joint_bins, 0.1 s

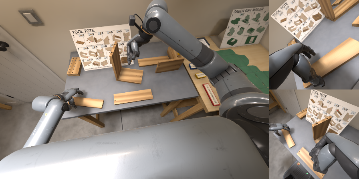R joints 41 45 -32 120 78 -93 59, 468 -47 313, -57 27 -77, 81 33 -48, 0, tips 23 43 81, 23 47 124, 6 44 75, -13 40 67. L joints -22 39 -8 118 32 -51 2, 430 329 53, -1 0 -100, -96 27 1, 83, tips 17 3 124, 28 -96 125, 6 -97 125, -17 -97 121. Torso joints 843. Base. Head -9 62. Camera 113 -11 698, 46 -7 -89, -16 -99 0

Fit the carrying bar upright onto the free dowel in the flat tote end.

128 128 128 128 128 128 128 0 128 128 128 128 128 128 128 128 128 128 128 128 128 127 126 124 127 132 126 220 128 128 128 128 128 128 128 128 128 128 128 128 128 128 128 128 128 128
